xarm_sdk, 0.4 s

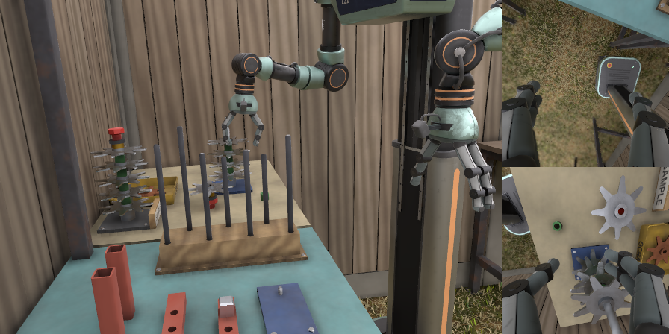R 361 -291 188, 12 -4 -99, 95 -28 12, 67, tips 0 -48 146, 12 36 146, -12 37 146. L 202 363 188, 0 0 -100, 0 -100 0, 126, tips 0 75 145, 12 -74 147, -12 -74 147. Base. Camera 755 866 422, -33 -91 -25, -93 36 -5
right.set_servo_cartesian([361.5, -291.3, 188.1, 172.9, 0.3, 73.8])
right.set_gripper_position(450)
right.move_thumb(0.0, -47.6, 145.5)
right.move_index(11.5, 35.6, 146.3)
right.move_middle(-11.5, 36.8, 146.5)
left.set_servo_cartesian([202.3, 363.2, 187.7, 179.8, 0.0, 0.1])
left.set_gripper_position(850)
left.move_thumb(0.0, 75.1, 145.4)
left.move_index(11.5, -74.1, 146.5)
left.move_middle(-11.5, -74.1, 146.5)
base.move(0.0, 0.0, 0.0)

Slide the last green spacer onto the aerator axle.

right.set_servo_cartesian([330.2, -249.2, 114.9, 178.2, 0.2, 73.8])
right.set_gripper_position(306)
right.move_thumb(0.0, -35.4, 145.5)
right.move_index(11.5, 29.1, 146.3)
right.move_middle(-11.5, 29.9, 146.5)
left.set_servo_cartesian([202.9, 363.2, 187.5, 179.8, 0.1, 0.1])
